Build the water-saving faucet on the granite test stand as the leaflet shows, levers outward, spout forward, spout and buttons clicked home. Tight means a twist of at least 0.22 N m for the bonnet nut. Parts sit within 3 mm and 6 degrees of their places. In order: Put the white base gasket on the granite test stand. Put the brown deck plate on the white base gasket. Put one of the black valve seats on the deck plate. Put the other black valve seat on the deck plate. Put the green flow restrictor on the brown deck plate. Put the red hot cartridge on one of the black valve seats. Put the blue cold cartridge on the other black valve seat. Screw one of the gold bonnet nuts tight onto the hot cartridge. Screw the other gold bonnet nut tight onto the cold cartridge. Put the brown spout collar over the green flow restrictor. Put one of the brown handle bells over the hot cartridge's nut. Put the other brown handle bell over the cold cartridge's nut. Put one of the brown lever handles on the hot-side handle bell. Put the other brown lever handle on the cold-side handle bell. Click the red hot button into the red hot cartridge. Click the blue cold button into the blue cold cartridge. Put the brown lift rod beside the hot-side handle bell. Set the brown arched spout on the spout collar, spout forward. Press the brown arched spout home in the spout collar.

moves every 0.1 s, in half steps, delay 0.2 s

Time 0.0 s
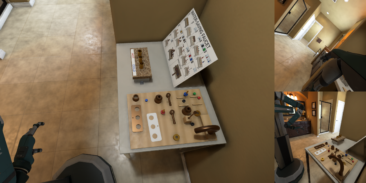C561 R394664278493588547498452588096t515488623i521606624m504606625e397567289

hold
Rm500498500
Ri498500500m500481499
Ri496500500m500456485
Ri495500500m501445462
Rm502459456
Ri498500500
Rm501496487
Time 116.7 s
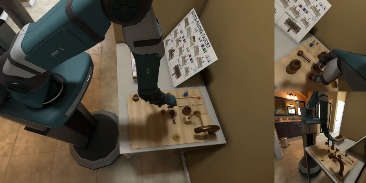C561 R541670319500600501600500505032t515524624i524570625m506571626e496531313

hold
hold
hold
R500520496
R500542494500502500500
R500558496
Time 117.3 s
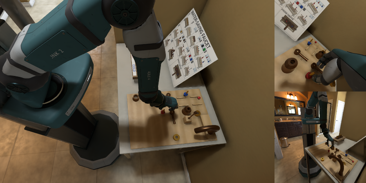C561 R542670317501600500600499504032t515523624i524571625m506571626e496531311

R501560498
R498552499
R500536500
R500518500
R500506500
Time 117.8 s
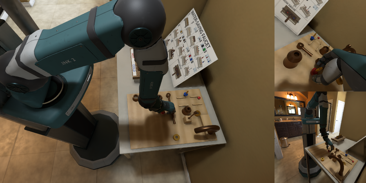C561 R542684316500600500600500504032t515523624i524571625m506571626e504545310

hold
hold
Rt500506500i500496500m500494499
hold
Ri500496500m500494500
Rt500505500i500496500m500495500
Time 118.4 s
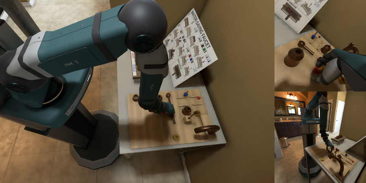C561 R542686316501600500600499504030t515524624i524570625m506570626e504545310

Rt500504500i500496500m500496500
Rt500504500i500496500m500495500
Rt500499500i500501500m500498500
Rt500506498i499498499m500499499
Rt501511497i499496499m500497498
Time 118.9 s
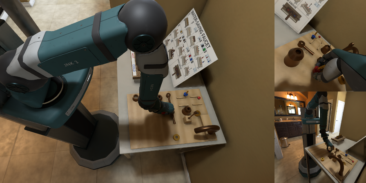C561 R542685316501600500600499504018t515530625i524565626m506562625e504545310

Ri499495499
R500488500
R499466502t501508498i499494499
R495444513500496500500
R489432532500492500500i499494498
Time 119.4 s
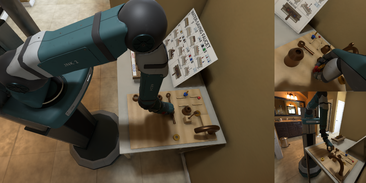C561 R542685316501600500600499504016t515532624i524565626m506561625e504545310

R481434551499486502500
R476442568499482502500t501510497i499493498m500496498
R473452582500480500500t501512496m500495498
R470460594500476500500
R467468599500474500500i499492498
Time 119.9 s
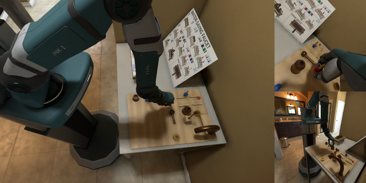C561 R539669325500600500599500513016t515532624i524565625m506561625e495530316

R465474605502474501500
R464478606502474501500
R462478608502472501500
R464478608500472500500
R464478608502474501500
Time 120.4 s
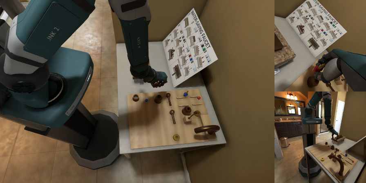C561 R531661349501600500594500534015t515532624i524565625m506561625e486523329

R464478608502474501500
R462478608502474501500
R462478608500474500500
R462480608500476500500
R461482609502476501500
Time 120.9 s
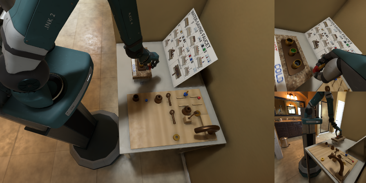C561 R522656376501600500583499556015t515532624i524565625m506561625e477519341

R462486608502478501500t503511497
R463496599500480500500
R468508588500482500500
R475520565500488500500
R485526537502494501500
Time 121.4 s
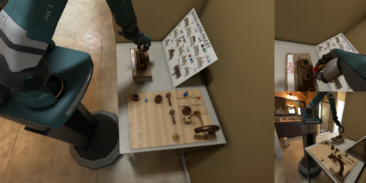C561 R513652402500600500570500572015t515532624i524565626m506560625e469520352

R491524516
hold
R497502501500498500500
hold
hold
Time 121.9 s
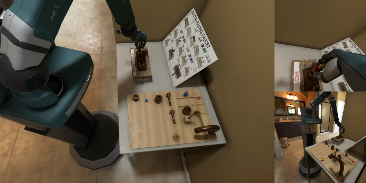C561 R509657412500600500565500576015t516532624i524565626m506560625e469525358

R500500500
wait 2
R502500496504506500500
R503500493508510501500
R503500493508510501500
R502500494508508501500
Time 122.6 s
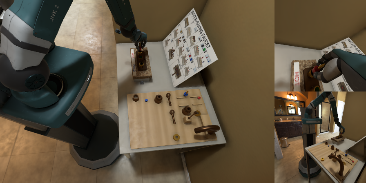C561 R509657411500600502567499575015t516532624i524565626m506560625e469525358

Rt500512497m500497499
R501500498502502501500
hold
hold
hold
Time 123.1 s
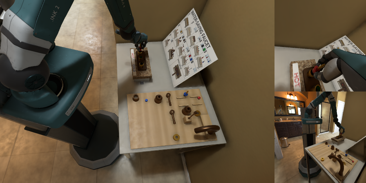C561 R510657411499600506570496571015t515532624i524565626m506561625e469525358

R501504498
R501510498
R501514498
R501516498t503511496
R501518498
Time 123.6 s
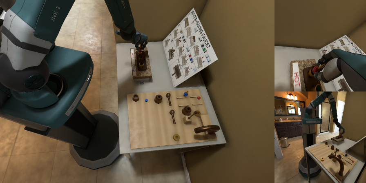C561 R510658411499600506570496571015t514532624i524565626m506561625e470526358

R500518500
R500512500
hold
hold
hold
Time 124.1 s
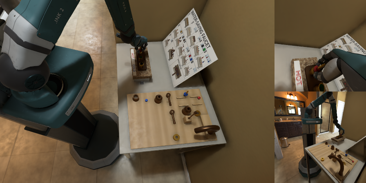C561 R510662410499600506570496571015t516532624i524565626m506560625e471529360

Rt501506499i499496499m500498499
Rt500499500i500499500m500499500
Rt500498500i500502500m500502500
Rt500496500i500504500m500505500
Rt500494500i500507500m500510500
Rt500494500i500505500
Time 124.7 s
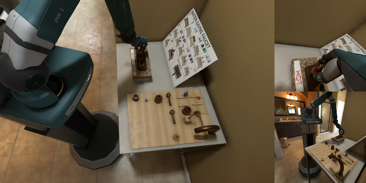C561 R510662410499600506570496571019t515530624i524566626m506562625e471529360

Ri500501500m500505500
hold
R500488500
R500466500
R502446496
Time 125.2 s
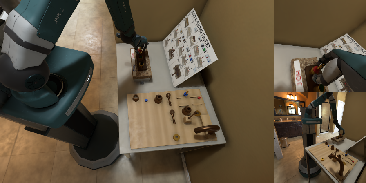C561 R510662410499600506570496571032t515524624i524571626m506570625e471529360

R507434494500502500500
R522442479500506500500
R546458458498512499500
R564474440497516501500
R574482431497520501500
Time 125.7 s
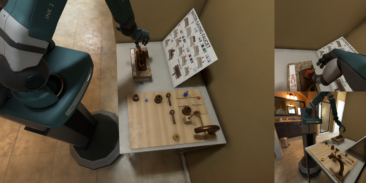C561 R513649408500600506573496569032t515524624i524570626m506570625e468519351

R578486426498520499500
R582488423498520499500
R584490422498522499500
R585490421498522499500
R586490419498520499500
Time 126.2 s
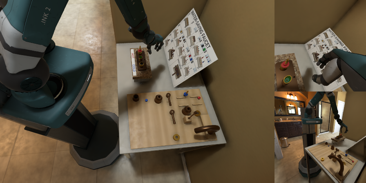C561 R530645392501600505582497557032t515524624i524570626m506570625e473517343

R584490418497520501500
R583490420497520501500
R583492420498518499500
R584496418496516498500
R584502418497516501500
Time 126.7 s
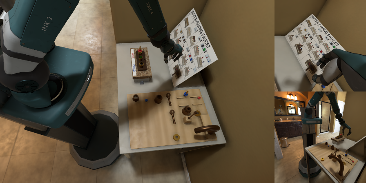C561 R551642373500600503592499540032t515524624i524570626m506570625e480519334

R582516422497516501500
R576536427498516499500
R565560436498512499500
R551582450498510499500
R534592464
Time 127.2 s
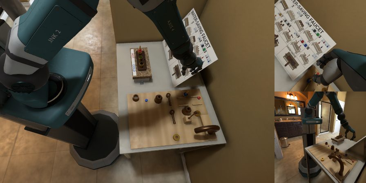C561 R572645354500600501596500526032t515524624i524570626m506570625e490526326

R520590478499504497500
R508574490
R502554496
R499532497
hold
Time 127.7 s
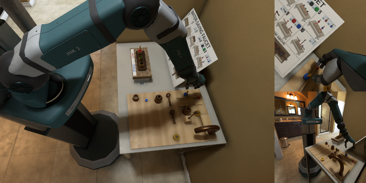C561 R581666346500600500598500521032t515524624i524570626m506570625e501543324

R500502500500500500500
hold
hold
hold
R496520498
R496542500
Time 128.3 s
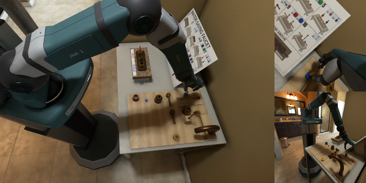C561 R581670345500600500598500521032t515524624i524570626m506570625e503546324

R496558500
R500558500
R500550500
R500536500
R500518500
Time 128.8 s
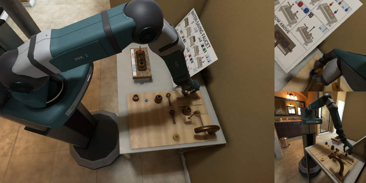C561 R580681345500600500598500521032t515524624i524570626m506570625e505554325

hold
hold
hold
Rt500504500i500494499m500496500
hold
Rt500504500i500494500m500496500
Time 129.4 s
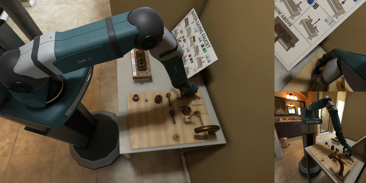C561 R580685345500600500598500521031t515524624i524570626m506570625e506558325

Rt500503500i500496500m500496500
Rt500503500i500496500m500496500
Rt500503500i500495500m500496500
Rt500498500i499500500m500496500
Rt500501500i499499500m500501500
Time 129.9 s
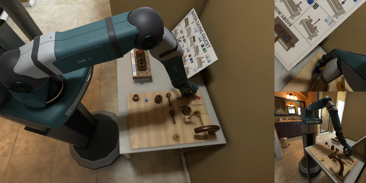C561 R580685345500600500598500521020t515528624i524563625m506564625e506558325

Rt500506499i499498499m500499499
Rt501512497i500495498m500498498
R498488499t501512497i499494498m500495498
R498466499m500495498
R493444501
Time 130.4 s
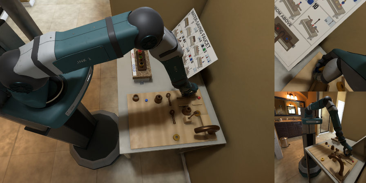C561 R580685345500600500598500521017t515530624i524562625m506563625e506558325

R486430503i499494498
R471424507500498500500
R454426511500496500500t501511497
R436436514500494500500t501512497m499495499
R421448519499492502500
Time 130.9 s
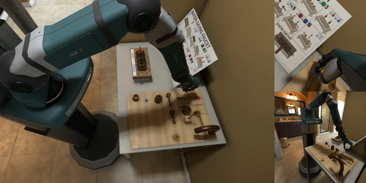C561 R574668347501600500597499523017t515530624i524561625m507562624e500541325

R408464523499490502500i499494499
R401478524499490502500
R398486527499490502500
R396490531499488502500
R395492539499484502500
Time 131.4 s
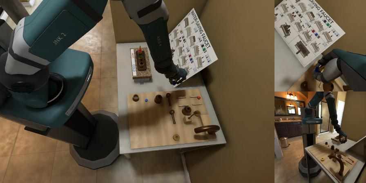C561 R554659351501600500595499530017t516531624i524562626m506562625e491528327

R398492547499482502500
R405490556500480500500
R414488566502478501500
R422488578501476503500
R433490589499474502500
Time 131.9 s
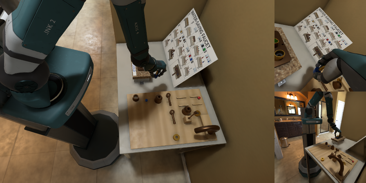C561 R526656363501600500589499546017t516531624i524562626m506562625e480519335

R443494589499474502500
R453498582500478500500t500511497i499493498m500494498
R464504565502484501500
R475512544502490501500
R486514524500494500500
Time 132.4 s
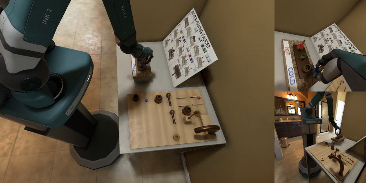C561 R514655382501600500578500562016t515530624i524562626m506562625e473518344

R493508512
hold
hold
R500500500500500500500
hold
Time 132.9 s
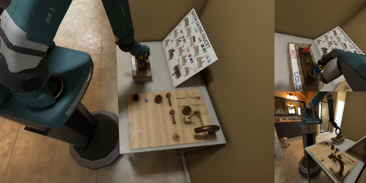C561 R511657386500600500576500565016t515530624i524561626m506562625e472520348

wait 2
R500502500501500498500
R502504501502498496500
R500510500502498496500
R500514500502498496500
R500520500
R500524500
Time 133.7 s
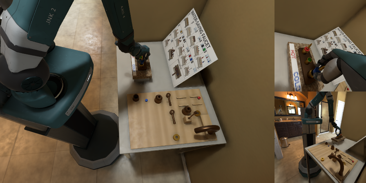C561 R512658386502600501575498566016t515530624i524561626m506562625e473521348

R500518500
hold
hold
hold
Rt500506499i499497499m500497499
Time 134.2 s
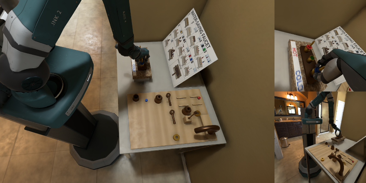C561 R512662386503600501575497566016t515530624i524561626m506562625e476525351

Rt499500500i500499500m500499500
Rt500498500i500502500m500502500
Rt500496500i500505500m500505500
Rt500490500i500513500m500511500
Rt500489500i500513500m500512500
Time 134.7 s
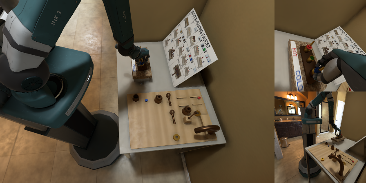C561 R512662386503600501575497566020t515528625i524563626m506563625e476525351

Rt500493500i500509500
Rt500498500m500503500
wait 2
R500488500i500499500
R500464500m501500500
R502446496
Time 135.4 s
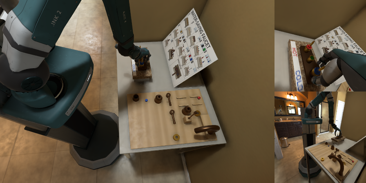C561 R512662386503600501575497566042t515518625i524576626m506575625e475524350

R505438487500504500500
R515456465499510502500
R528486438499516502500
R538512414499522502500
R543524403500526500500
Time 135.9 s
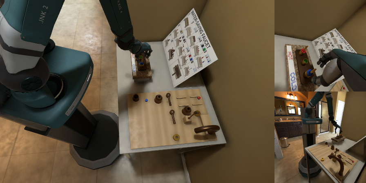C561 R513651383503600501577497564042t515518625i524575626m507575625e470515344

R543526401500528500500
R545530397500528500500
R546532396499528502500
R548534394500528500500
R546534394498528499500
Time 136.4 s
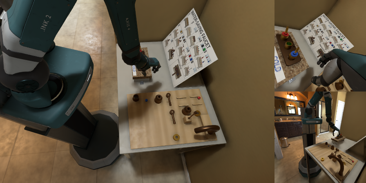C561 R523656360502600501589498545042t515518625i524575626m507575625e479518334

R546532394498528499500
R546532394500528500500
R546532394500528500500
R545534391500528500500
R545534391500526500500
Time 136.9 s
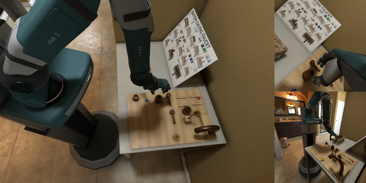C561 R534664335501600500598498521042t515518625i524575626m507575625e491525322

R545532393499524502500
R544532395499524502500
R544532395498524499500
R545532393498522499500
R541530400498520499500
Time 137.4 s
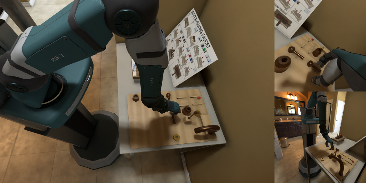C561 R546673309500600500600500498042t515518625i524575626m507575625e498534306

R535528411500518500500
R528522427500514500500
R520514446500510500500
R512508466
R504504484499502497500
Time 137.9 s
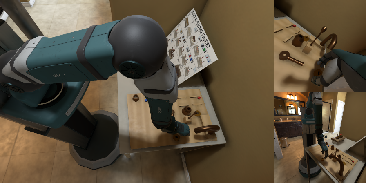C561 R556680286500600500598500481042t515518625i524575626m507575625e502543293

hold
R500500500500500500500
hold
hold
hold
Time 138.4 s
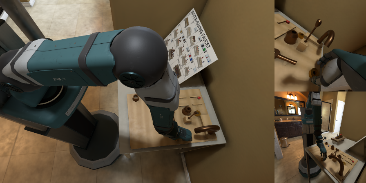C561 R558682282500600500598500478042t515518625i524575626m507575625e502545290

R498512499
R496526498
R496530498
R498524499
R500512500
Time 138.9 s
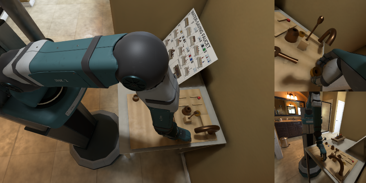C561 R557685282500600500598500478042t515518625i524575626m507575625e503547290

R500504500
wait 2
Rt500506500i500494500m500495500
hold
Ri500493500m500495500
Rt500505500i500493500m500494500
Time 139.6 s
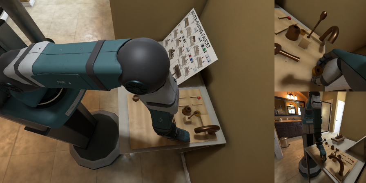C561 R557687282500600500598500478036t515521625i524572626m507573626e504550290

Rt500505500i500493500m500495500
Rt501500500i500499500m500494500
Rt501504499i499496499m500499499
Rt501509498i499495498m499498499
Rt501513497i499493498m499497498
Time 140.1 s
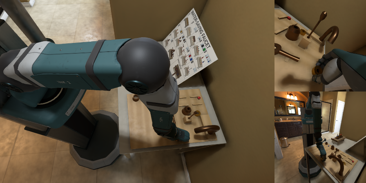C561 R557687282500600500598500478029t515523625i524567626m507566626e504550290

Rt501513497i499493498m500496498
R496490505i499492498m500495498
R490470513500498500500
R476456531500494500500m500496499
R460454555500490500500
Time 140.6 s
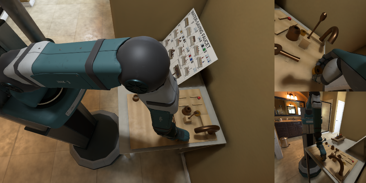C561 R557686282500600500598500478026t515525624i524566626m506566625e504549290

R449458572500486500500
R443460580500484500500
R439462585500482500500
R437464589500480500500
R438464591501478503500
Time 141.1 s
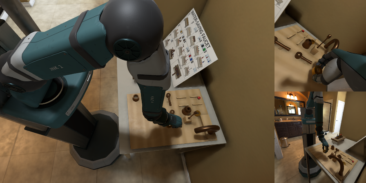C561 R545675298501600500599499489026t515525624i524566626m507566625e499537298

R438464591501478503500
R441464595502476501500
R444464598502474501500
R448464600502472501500
R451462601500470500500
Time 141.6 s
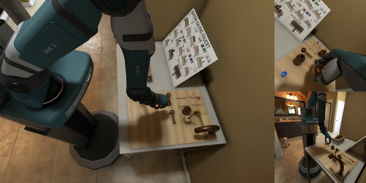C561 R529665320501600500600499509026t515525624i524566626m507566625e492526312

R457462603500470500500
R460462607502470501500
R465464609501470503500
R469464611501470503500
R474462615502470501500
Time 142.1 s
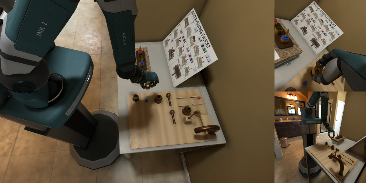C561 R518656345501600500594499535026t515525624i524566626m507566625e481517326

R478462614502470501500
R483462614500472500500
R487462616502474501500
R488464616502476501500
R490464617502478501500
